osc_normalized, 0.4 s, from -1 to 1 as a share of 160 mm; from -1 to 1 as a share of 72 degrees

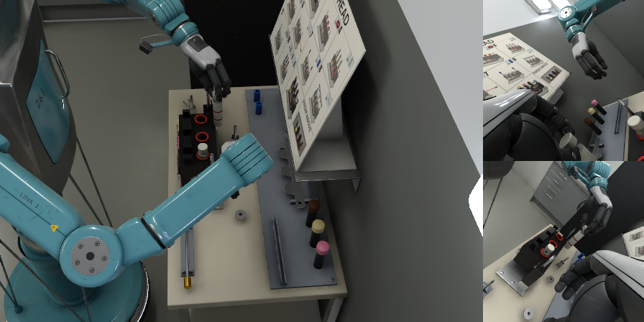R 505 -194 219, 0 0 -100, 1 100 0, 36, tips 15 21 124, 24 72 125, 7 72 125. L 488 58 231, 30 -34 -89, -57 69 -45, 14, tips 15 -32 124, 24 -62 125, 7 -61 125. Base. Camera 447 -846 1075, 7 64 -77, 100 -9 2

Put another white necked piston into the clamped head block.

[0.000, 0.000, 0.000, 0.000, 0.000, 0.000, 0.25, 0.000, 0.000, 0.000, 0.000, 0.000, 0.000, 0.000, 0.000, 0.000, -0.220, -0.181, 0.017, -0.007, 0.002, -0.120, 0.99, 0.000, 0.000, 0.000, 0.000, 0.000, 0.000, 0.000, 0.000, 0.000, 0.000, 0.000, 0.000]
